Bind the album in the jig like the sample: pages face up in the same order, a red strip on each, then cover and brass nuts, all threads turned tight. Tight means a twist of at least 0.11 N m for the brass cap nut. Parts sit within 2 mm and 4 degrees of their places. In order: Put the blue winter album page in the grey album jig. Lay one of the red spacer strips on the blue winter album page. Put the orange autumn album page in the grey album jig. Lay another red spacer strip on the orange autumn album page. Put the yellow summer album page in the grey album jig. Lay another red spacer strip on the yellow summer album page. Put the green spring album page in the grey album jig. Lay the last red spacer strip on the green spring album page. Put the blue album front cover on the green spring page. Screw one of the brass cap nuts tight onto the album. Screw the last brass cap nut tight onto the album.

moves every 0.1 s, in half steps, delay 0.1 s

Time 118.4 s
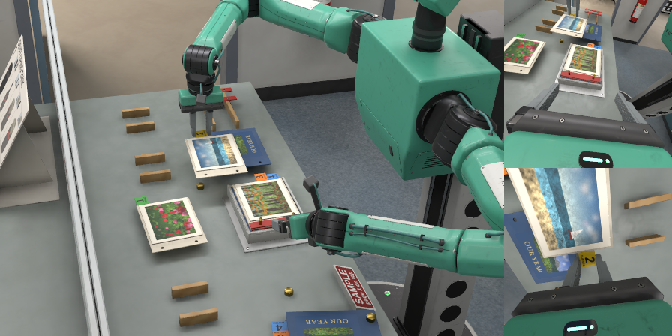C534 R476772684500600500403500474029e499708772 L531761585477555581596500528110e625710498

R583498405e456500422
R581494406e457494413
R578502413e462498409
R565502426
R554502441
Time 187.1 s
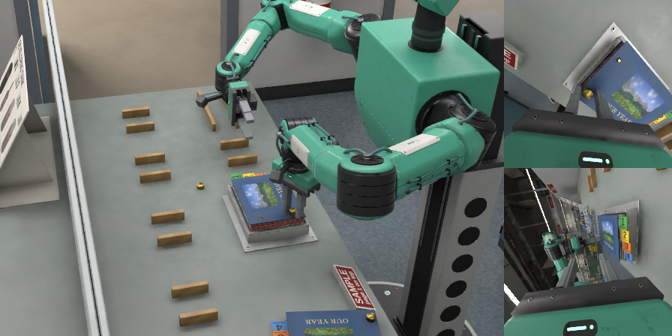C534 R504753664528517405495599516044e527729800 L530775610500600500414500551028e555694524

L502498499500382500500
L502498499500384500500
L502498499500384500500e499496503
L502498499500382500500
L502498499500382500500
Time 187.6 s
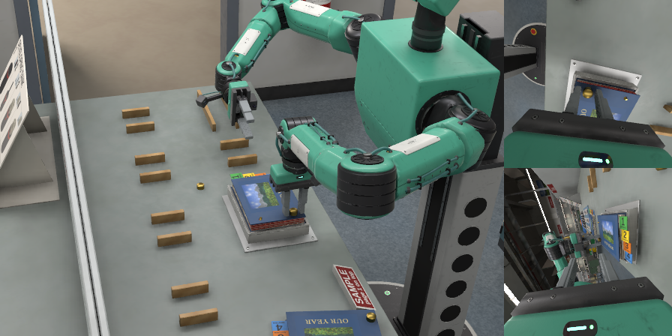C534 R504753664528517405495599516044e527729800 L530775610500600500409500459028e555693524

L504498499500382500500e499494504
L504498499501384502500
L502498499499384503500
L502500499500382500500e499496503
L502498499500382500500
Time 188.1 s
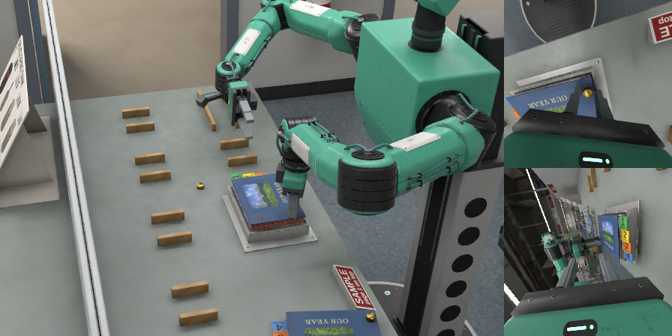C534 R504753664528517405495599516044e527729800 L530775610500600499493499400028e555692524

L503498501500384500500
L503498501501384502500e500496500
L502498499501382502500
L504498499501390502472
L504498499500430500500
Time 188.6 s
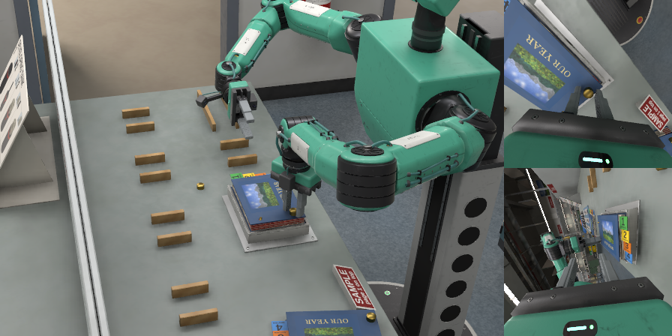C534 R504753664528517405495599516044e527729800 L530775610500600500589500455028e555690525

L502498499500474500500
hold
L502498499500508500500e499494503
L502498499500548500500e500496500
L502498499500592500500
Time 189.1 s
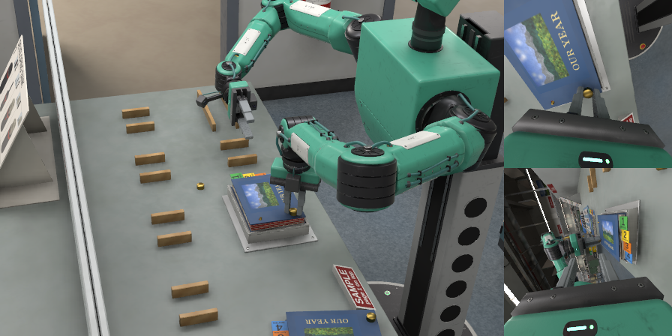C534 R504753664528517405495599516044e527729800 L530775610500600500596500473019e554690525

L502498499500612500500
L502498499500616500500e499504498
L502498499500618500500
L502498499500618500500
L502498499499618498500e499506498
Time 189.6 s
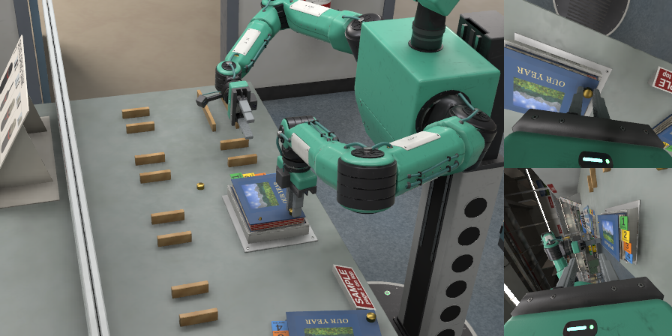C534 R504753664528517405495599516044e527729800 L530775610500600500523500403019e555692524

L502498499499616498500
L502500499500616500500e500502500
L503500501500618500500
L503500501500618500500
L501500502500618500500e498502501
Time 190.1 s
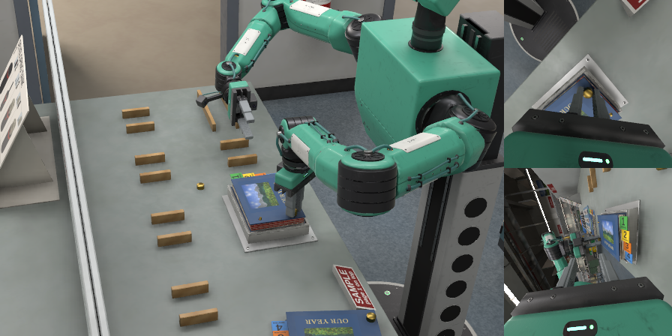C534 R504753664528517405495599516044e527729800 L530775610500600499425500434019e555693524

L503500501500618500500
L503500501500616500500
L503500501501616497500e499506498
L503500501501618497500
L503500501500618500500
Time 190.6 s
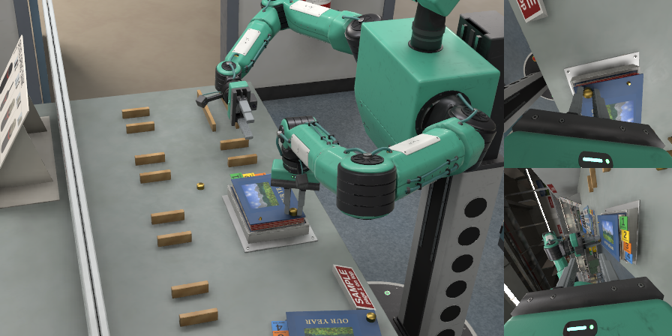C534 R504753664528517405495599516044e527729800 L530775610500600499403500523019e555693524

L503500501500618500500e499506498
L503500501500618500500
L503500501500618500500e500502500
L504500501499616498500
L504500501499616498500
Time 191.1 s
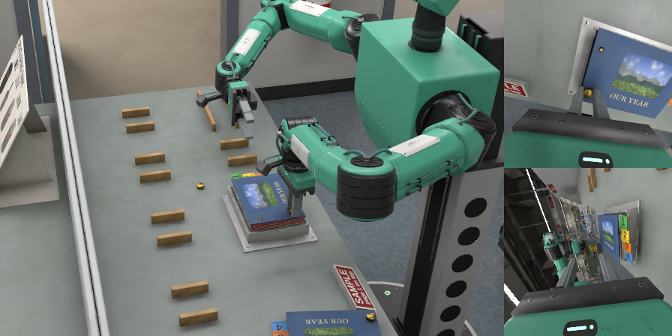C534 R504753664528517405495599516044e527729800 L530775610499600499485500599019e555694524

L504500499499618498500e499504498
L502500499500618500500
L502500499500618500500e500500500
L502500499502610499500
L502500499500570500500
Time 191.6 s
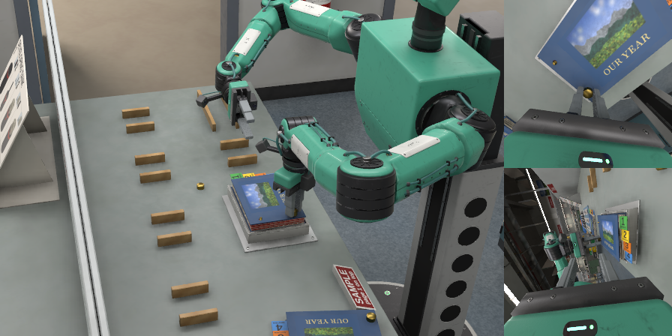C534 R504753664528517405495599516044e527729800 L530775610500600500579501561019e555695523

L502500499500526500500
hold
hold
L502500499500500500510
hold
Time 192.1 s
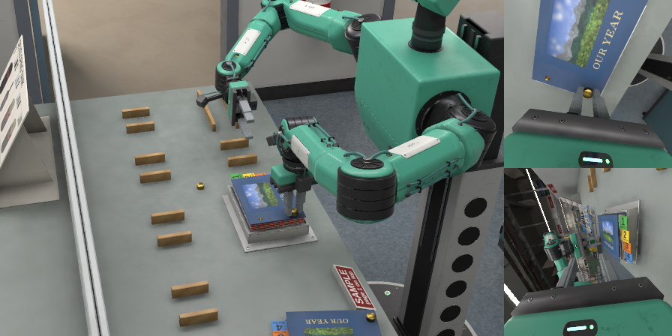C534 R504753664528517405495599516044e527729800 L530775610500600500590500543019e555695523

hold
hold
L504498499500492500500
L504498499500452500500
L502498499500408500500e500494500
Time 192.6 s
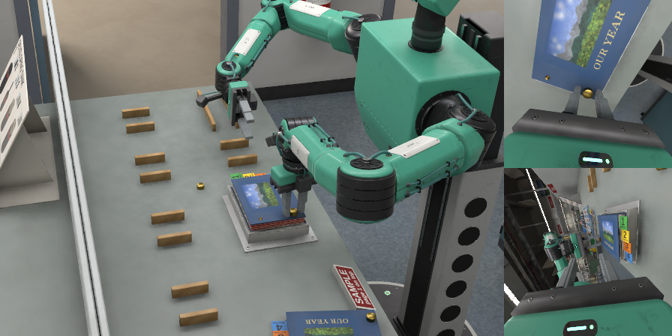C534 R504753664528517405495599516044e527729800 L530775610500600500583500555029e555695523

L502498499500386500500
L502498499501384502500
L502498499501384502500e500498500
L502498499500382500500
L502498499500382500500
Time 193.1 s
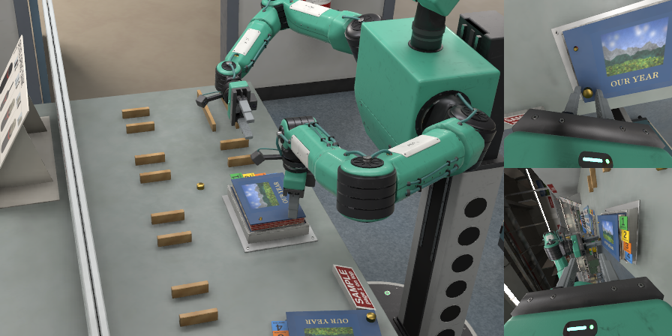C534 R504753664528517405495599516044e527729800 L530775610500600500504500600029e555694523

L504500499500382500500e499494504
L502498499500384500500
L502498499500384500500
L504500499498382501500
L504500499499382503500e498498501
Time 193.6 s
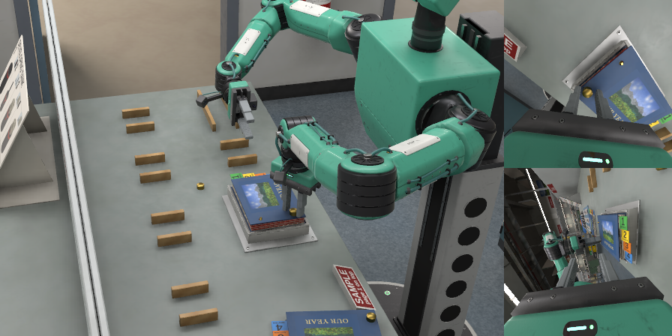C534 R504753664528517405495599516044e527729800 L530775610500600500409500542029e555694524

L502498499501384502500
L502498499500384500500e500496500
L502500499500382500500
L502498499500382500500e499490504
L502498499501382502500
